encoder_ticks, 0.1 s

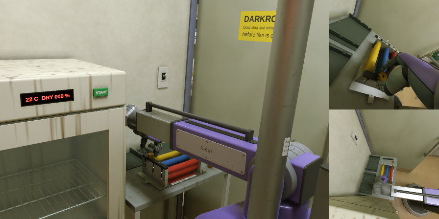R joints -12 88 182 -36 -97 103, 707 29 113, -1 0 -100, -4 -100 0, 25, tips 16 27 122, 24 66 122, 6 67 122, -8 29 64, -17 31 57. Torso joints 695. Base. Camera -357 568 652, 84 -47 -26, -48 -88 5
1910,3047,182,1641,944,3214,25,16,27,122,24,66,122,6,67,122,-8,29,64,-17,31,57,695,0,0,2048

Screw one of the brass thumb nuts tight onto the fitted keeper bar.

1917,3044,126,1638,1149,2949,29,16,25,121,24,68,122,6,69,122,-9,29,64,-17,31,57,695,0,0,2048
